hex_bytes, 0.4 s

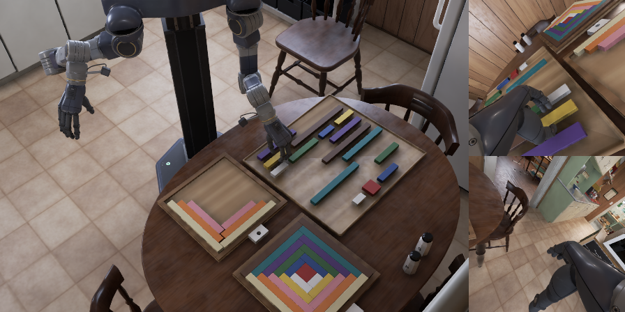R -556 1170 1153, 0 100 0, -28 0 -96, 96, tips 15 -12 123, 21 106 124, 4 106 125, -13 107 122, -28 104 102. L 90 1398 1185, -1 100 0, -68 0 73, 32, tips 15 -24 124, 23 -70 125, 6 -70 125, -10 -40 66, -21 -39 59. Base. Camera 1434, -4 76 65, 100 5 0

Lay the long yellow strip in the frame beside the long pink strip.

8008008008008008000008008008008008008008008008008008008008008008008017FC85C8077F3801EF38017B880080084E801800852801800800800800800800800800800
